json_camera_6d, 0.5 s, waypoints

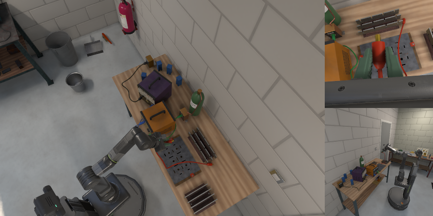R 34 210 1392, 62 13 77, 32 86 -40, 20. Base. Camera 1793, -2 -44 -90
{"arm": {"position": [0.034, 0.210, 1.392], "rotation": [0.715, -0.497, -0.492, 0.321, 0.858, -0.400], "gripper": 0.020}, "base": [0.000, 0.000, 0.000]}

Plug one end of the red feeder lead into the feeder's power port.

{"arm": {"position": [0.029, 0.206, 1.389], "rotation": [0.718, -0.495, -0.489, 0.329, 0.861, -0.389], "gripper": 0.000}, "base": [0.000, 0.000, 0.000]}
